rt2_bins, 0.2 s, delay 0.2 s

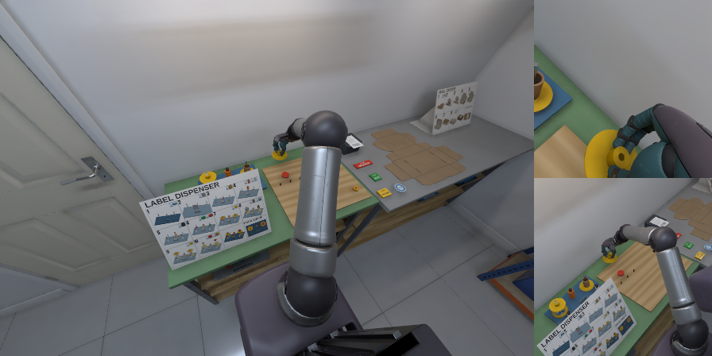R 677 -217 140, 0 -1 -100, 98 18 0, 19, tips 15 30 124, 24 63 125, 7 64 125, -10 43 56, -22 42 51. Base. Camera 16 123 763, 62 -25 -75, -37 -93 0

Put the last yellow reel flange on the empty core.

0 134 166 134 127 129 153 246 128 128 128 128 128 128 128 128 128 128 128 128 128 128 128 128 128 128
